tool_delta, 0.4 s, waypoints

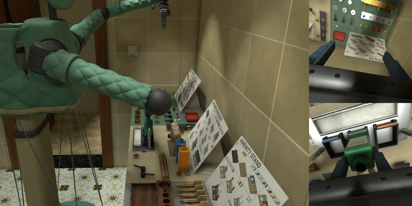R -30 723 1555, 0 100 0, -4 0 100, 52. L 69 171 2070, 0 100 0, -4 0 100, 110. Base. Camera 835, 0 35 94, 100 -1 0

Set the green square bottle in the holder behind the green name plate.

R500500500501500500515 L500500500 B500500500
